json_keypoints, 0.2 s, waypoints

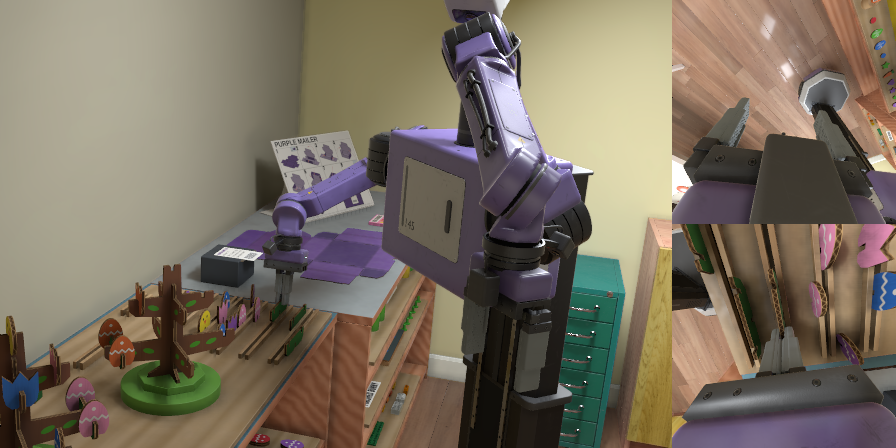R 184 -513 839, 11 13 -98, 75 -66 0, 5. L 333 483 1149, 0 0 -100, 0 -100 0, 94. Base. Camera 922 1194 1560, -44 -86 -27, -90 44 6
{"right": {"points": [170.9, -529.5, 957.6, 175.1, -505.3, 839.5, 193.8, -521.7, 839.4]}, "left": {"points": [333.0, 483.0, 1269.4, 333.0, 426.1, 1149.4, 333.0, 540.1, 1149.5]}, "base": [0.0, 0.0, 0.000]}

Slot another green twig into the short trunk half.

{"right": {"points": [195.4, -514.9, 984.1, 201.9, -493.5, 865.8, 216.4, -507.3, 865.8]}, "left": {"points": [333.0, 483.5, 1269.2, 333.1, 426.6, 1149.2, 333.0, 540.6, 1149.2]}}
